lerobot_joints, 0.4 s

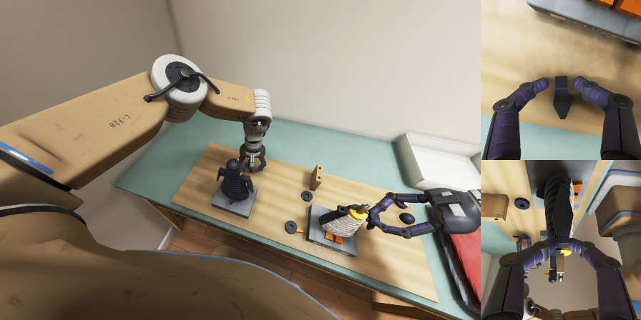R joints 110 65 -119 112 -48 35 -39, 333 -245 960, -10 66 -75, -99 -8 5, 9, tips 0 -11 145, 0 14 146. L joints 93 -5 -129 56 -57 24 85, 461 113 810, -4 -1 -100, -32 95 0, 31, tips 0 24 146, 0 -24 146. Torso joints 495. Base. Head 20 52. Camera 93 24 1358, 58 21 -79, 34 -94 0
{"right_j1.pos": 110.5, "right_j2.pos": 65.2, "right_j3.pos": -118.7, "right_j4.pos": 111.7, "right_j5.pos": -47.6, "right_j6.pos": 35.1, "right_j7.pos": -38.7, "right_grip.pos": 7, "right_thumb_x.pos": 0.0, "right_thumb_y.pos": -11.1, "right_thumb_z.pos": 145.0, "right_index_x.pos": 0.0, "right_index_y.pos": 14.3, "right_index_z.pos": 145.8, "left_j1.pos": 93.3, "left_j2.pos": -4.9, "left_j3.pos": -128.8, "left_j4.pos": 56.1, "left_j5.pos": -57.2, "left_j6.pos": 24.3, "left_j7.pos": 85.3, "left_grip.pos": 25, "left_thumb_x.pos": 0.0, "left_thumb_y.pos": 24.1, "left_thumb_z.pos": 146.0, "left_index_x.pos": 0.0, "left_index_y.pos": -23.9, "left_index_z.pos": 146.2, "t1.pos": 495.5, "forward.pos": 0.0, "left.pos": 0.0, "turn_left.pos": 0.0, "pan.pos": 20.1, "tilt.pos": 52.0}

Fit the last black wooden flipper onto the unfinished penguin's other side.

{"right_j1.pos": 110.5, "right_j2.pos": 65.2, "right_j3.pos": -118.7, "right_j4.pos": 111.8, "right_j5.pos": -47.6, "right_j6.pos": 35.0, "right_j7.pos": -38.6, "right_grip.pos": 0, "right_thumb_x.pos": 0.0, "right_thumb_y.pos": -9.7, "right_thumb_z.pos": 144.0, "right_index_x.pos": 0.0, "right_index_y.pos": 10.8, "right_index_z.pos": 144.4, "left_j1.pos": 93.3, "left_j2.pos": -4.8, "left_j3.pos": -128.7, "left_j4.pos": 56.4, "left_j5.pos": -57.2, "left_j6.pos": 24.0, "left_j7.pos": 85.4, "left_grip.pos": 7, "left_thumb_x.pos": 0.0, "left_thumb_y.pos": 11.5, "left_thumb_z.pos": 146.1, "left_index_x.pos": 0.0, "left_index_y.pos": -12.5, "left_index_z.pos": 146.3, "t1.pos": 495.5, "forward.pos": 0.0, "left.pos": 0.0, "turn_left.pos": 0.0, "pan.pos": 19.9, "tilt.pos": 52.0}
